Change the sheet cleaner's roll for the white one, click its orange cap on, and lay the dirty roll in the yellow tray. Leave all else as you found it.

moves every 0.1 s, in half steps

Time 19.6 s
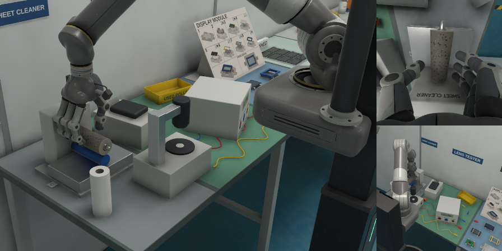C528 R436655535500600501439500420070t500453676i530546678m500546678r470546678e511523518

R500520500t500505500i500495500m500495500r500495500
R500518500t500505500i500495500m500495500r500495500
R500512500t500504501i500496501m500495501r500496501
Ri500496500m500495500r500495500
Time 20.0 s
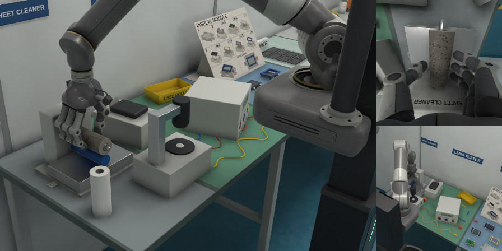C528 R436659535500600501439500420056t500460676i530539678m500539678r470540678e510525519

R500500500t500504500i500495500m500495500r500495500
Rt500505500i500495500m500495500r500495500
Rt500505500i500495500m500495500r500495500
Rt500505500i500495500m500499500r500495500
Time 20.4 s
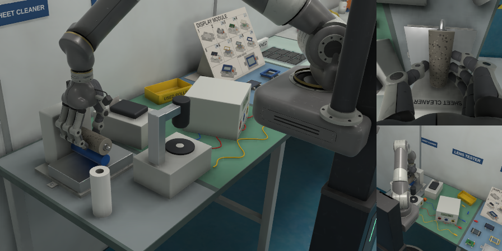C528 R436659535499600501439500420047t500464676i530535678m500535678r470534678e509525519

Rt500501500i500499500m500499500r500499500
Rt500511497i500495499m500493499r500495499
Rt500522493i500489497m500487497r500489497
Rt500530489i500484496m500483496r500484496
hold
R507500495t500529489i500483496m500482495r500484496
R519498488
